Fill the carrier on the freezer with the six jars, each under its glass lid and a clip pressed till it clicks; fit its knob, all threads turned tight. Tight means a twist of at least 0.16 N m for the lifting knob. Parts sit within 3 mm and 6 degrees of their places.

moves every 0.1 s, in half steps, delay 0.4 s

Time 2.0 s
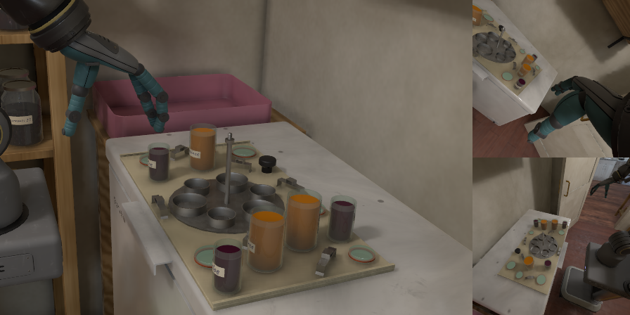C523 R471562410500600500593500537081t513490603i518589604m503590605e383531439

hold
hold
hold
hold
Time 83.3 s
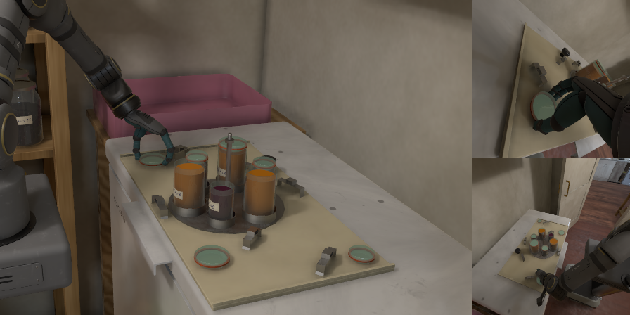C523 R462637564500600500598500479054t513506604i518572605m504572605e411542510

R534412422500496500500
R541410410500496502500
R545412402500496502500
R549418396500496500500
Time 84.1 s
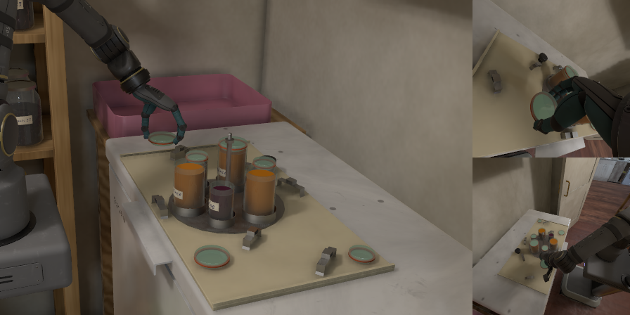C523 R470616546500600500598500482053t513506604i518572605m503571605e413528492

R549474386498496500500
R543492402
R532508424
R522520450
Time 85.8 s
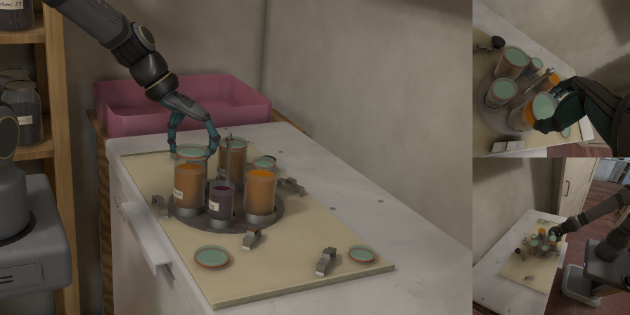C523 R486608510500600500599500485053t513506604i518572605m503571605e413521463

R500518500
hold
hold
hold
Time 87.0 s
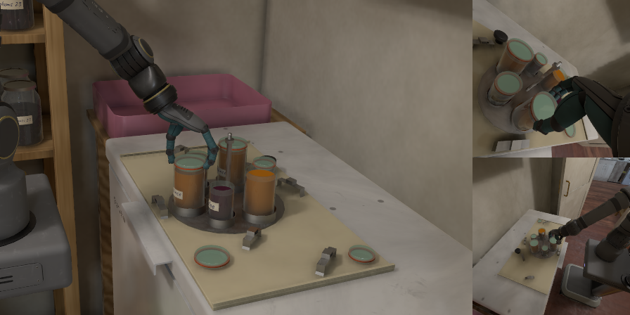C523 R486614510500600500599500486057t513504604i518574605m503573605e414521466

R510466464500482500500
R518464436500474500500i500503500
R527470410500464500500t500499500
R531482396500458502500e477514402
R533500390500454500500e485520408
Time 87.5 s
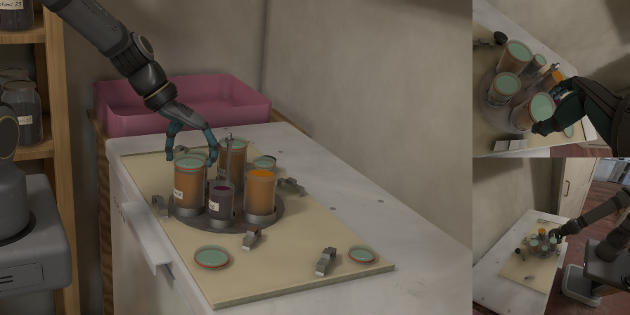C523 R486612509500600500599500487067t513500604i518579605m503578605e414521464

R533518390500452500500e499524410
R533536392500452500500e513530410
R531550398500452500500e527544398
R525562402498454500500e533562386
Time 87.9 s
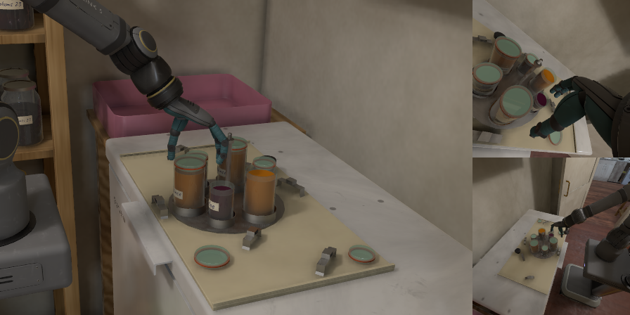C523 R490607497500600500600500505074t513496604i518582605m503582605e410522450

R521572412498456500500
R512572430498464500500
R510568452500474500500
R508552474
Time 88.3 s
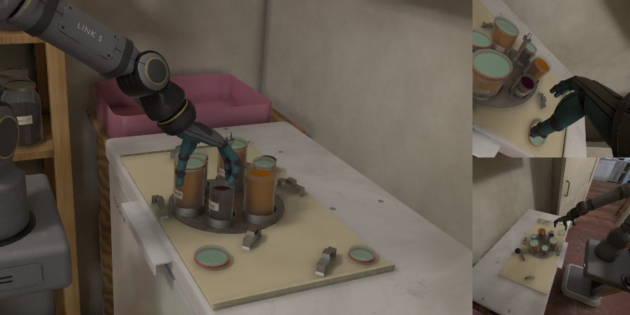C523 R495611479500600501595500532074t513496604i518582605m503582605e411526435

R508536490498494500500
R508522496498498500500
R506514500
hold
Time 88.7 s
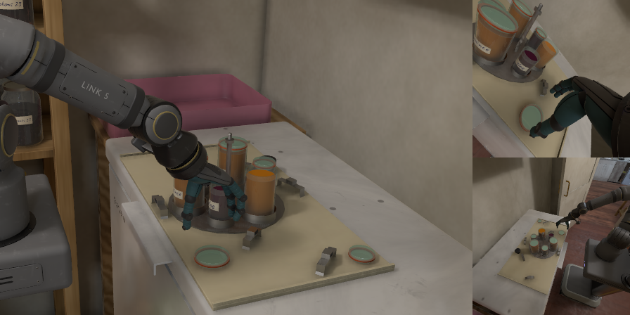C523 R497623467500600501585500552074t513496604i518582605m503582605e416538417

hold
R502500500
hold
hold
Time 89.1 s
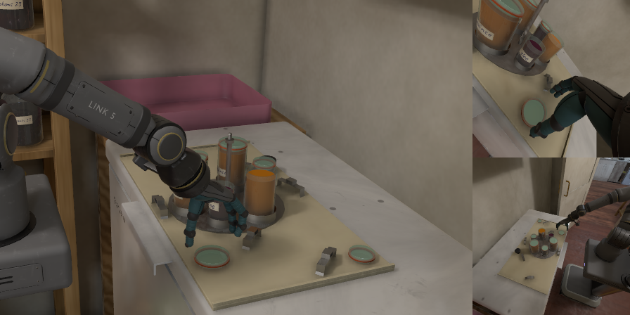C523 R499628465500600500584500554074t513496604i518582605m503582605e420540416

hold
hold
R502500502
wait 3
R500514502
R500528502
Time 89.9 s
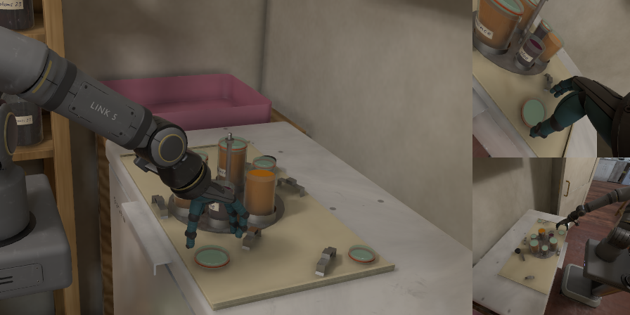C523 R499628465500600500584500554074t513496604i518582605m503582605e420540417

R500542502
R500544502
R500536500
R500524500
R502512500
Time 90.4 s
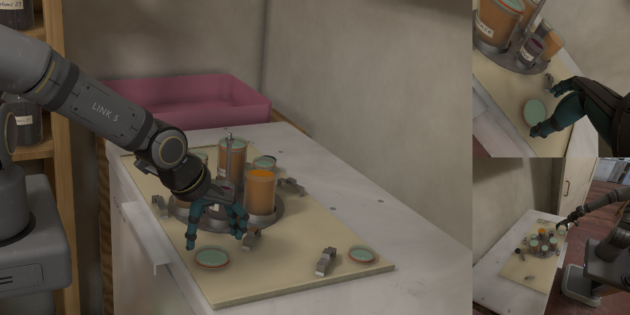C523 R499630466500600500584500554074t513496604i518582605m503582605e422540417

hold
hold
hold
R500500500t500504500i500497500m501497500
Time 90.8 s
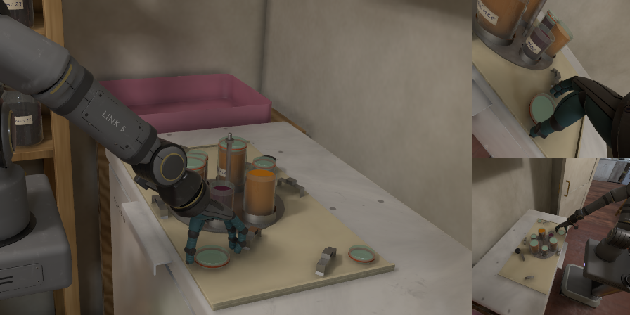C523 R499636466500600500584500554074t513496604i518582605m503582605e426538421

Rt500509500i500491500m501492500
Rt500513500i500488500m500488500
Rt500512500i500488500m500488500
Rt500501500i500501500m500499500
Rt500506500i500498500
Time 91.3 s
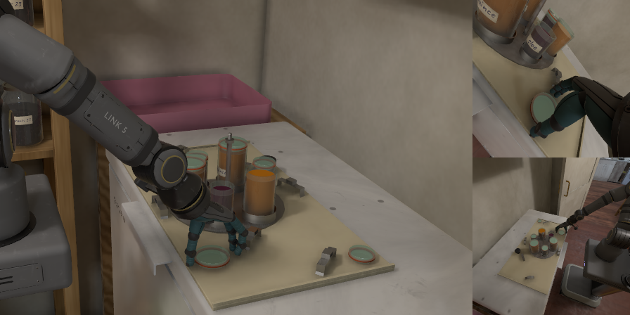C523 R499637466500600500584500554073t513497604i518582605m503582605e427538422

Rt501513500i500494500m500500499
Rt501517499i500490500m500497499
R502498500
R502486504t501516498i499487499m500493499
R506470508i499486499
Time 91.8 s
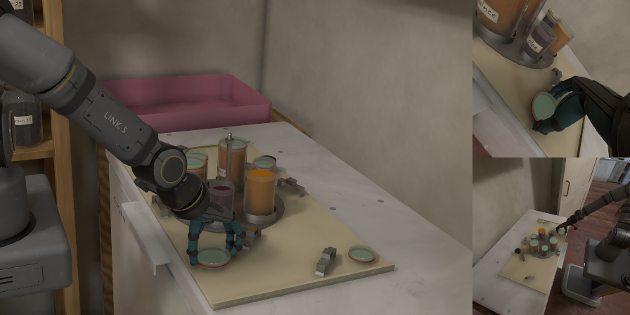C523 R499637466500600500584500554057t513504604i518574605m504574605e427538422

R512446522m500493500
R522426538t501517499m500494500
R532410556500502500500
R540402570
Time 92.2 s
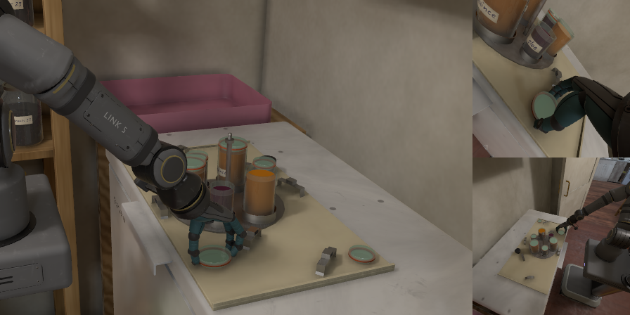C523 R499637466500600500584500554054t513507605i518573605m503574605e427538421

R543402582e524486528
R547406590e536488534
R551416598e548488544
R553428604500502500500e556488556
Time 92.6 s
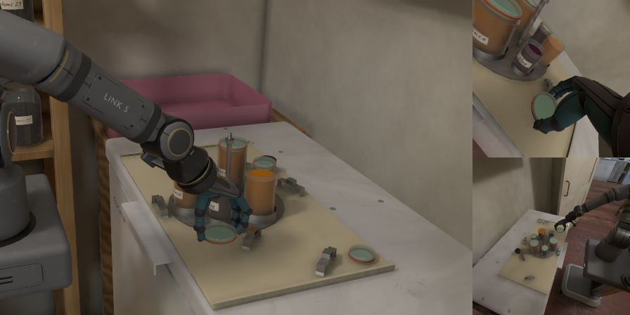C523 R502626471500600500584500554054t513506605i518572605m503573605e424537421

R551448606
R547466602
R537492582
R530512558
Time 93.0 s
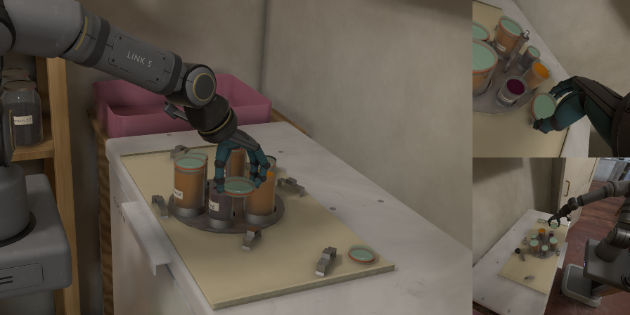C523 R509611485500600500584501554054t513506605i518572605m503573605e429535426

R520522532
R514524514
R508520502
R506514498
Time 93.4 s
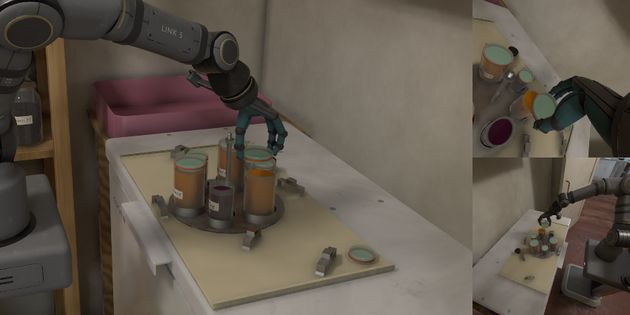C523 R517604502499600499585501553054t513506605i518572605m503573605e439534437

hold
R502502500
hold
hold
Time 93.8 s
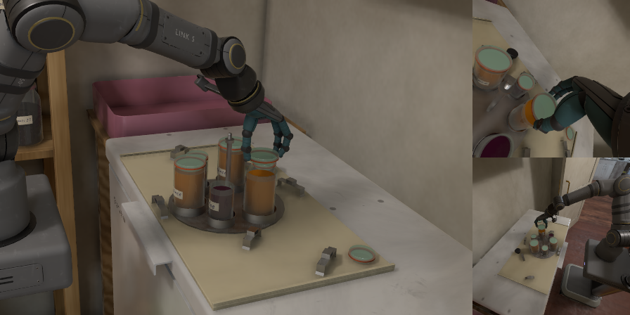C523 R520608506499600500585501553054t513506605i518572605m503573605e444536440

R498510500
R496518502t500518498i499488499
R496526502
R498526502
R500522500
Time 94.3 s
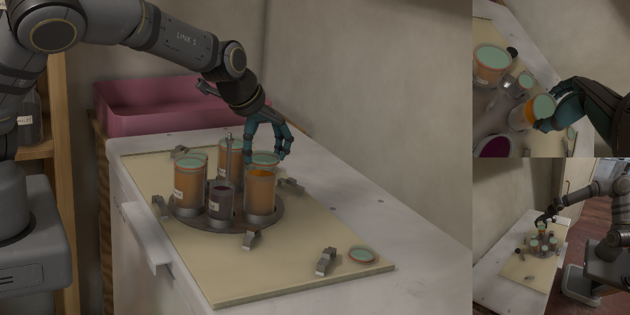C523 R520609506500600500585500553054t513506605i518572605m503573605e444536440

R500516500
R500510498
hold
hold
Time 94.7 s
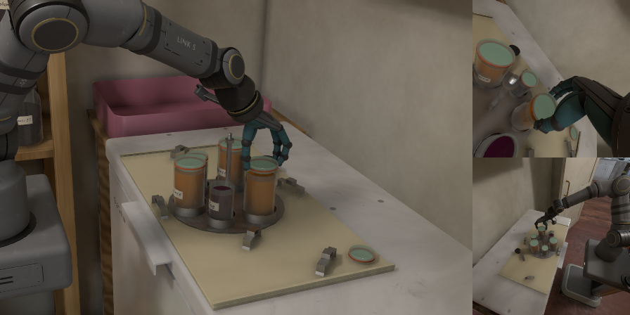C523 R519612506500600500585500553053t512506605i517572605m503573605e445536441

Rt500513499i500491500m501496500
R500500500t500504500i500497500m500499500
Rt500499500i500501500m500501500
R500498500500500500500t500499500i500501500m500501500
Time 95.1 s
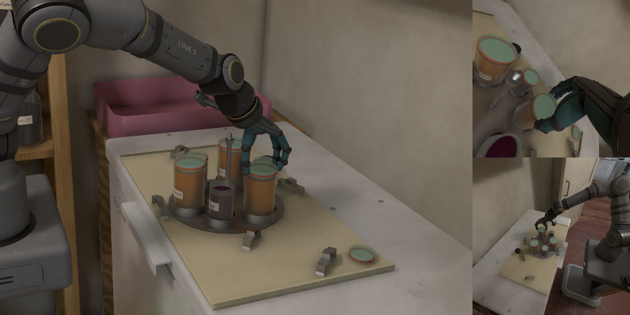C523 R519614506500600500585500553055t512506604i518573605m503573605e445536442

Rt500498500i500502500m500502500
R502494498t500498500i500502500m500503500
R504484496t500494500i500506500m500506500
R512472490t500492500i500507500m500507500
R532466474500502500500t501494500
R556464456
R582472437500504500500
R598482425
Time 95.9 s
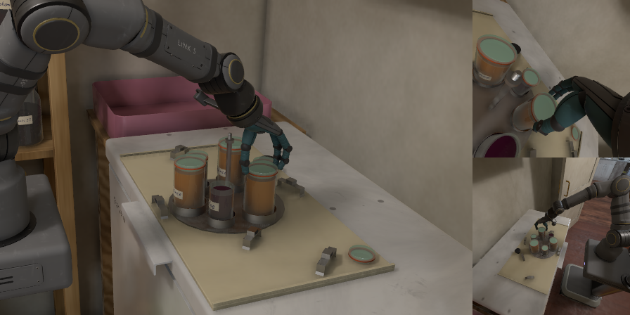C523 R519613506500600500585500553061t512503605i518576605m503577605e445536441

R607498419
R609516415500504500500
R607534417
R601550421500504498500
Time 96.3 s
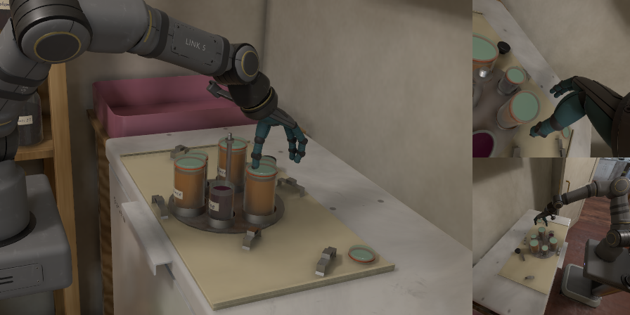C523 R527608500500600500586500552073t513497605i518582605m503582605e447539437

R590564425500504498500
R580572433500504498500
R562570446
R544564462
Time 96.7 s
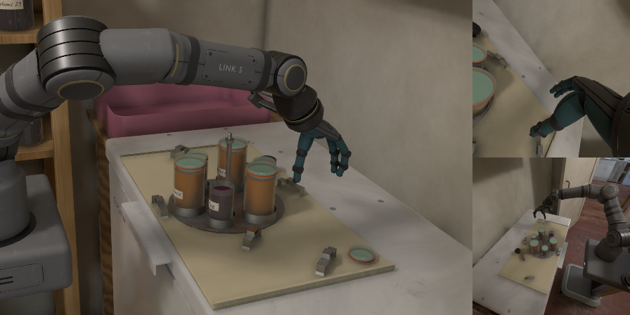C523 R545609487499600500586501550073t513497605i518582605m503582605e456551433

R528550480
R516538492
R510524498
R506514498
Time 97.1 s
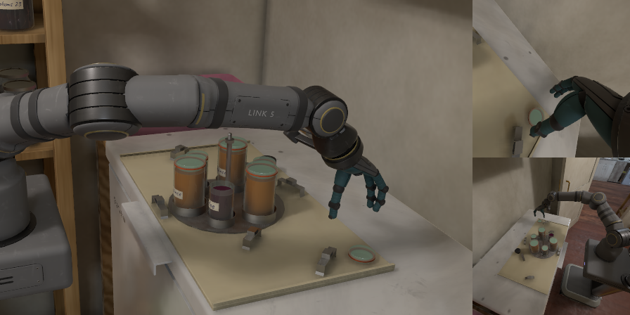C523 R558620475499600501587500549073t513497605i518582605m503582605e464564434

R504506500
hold
hold
hold
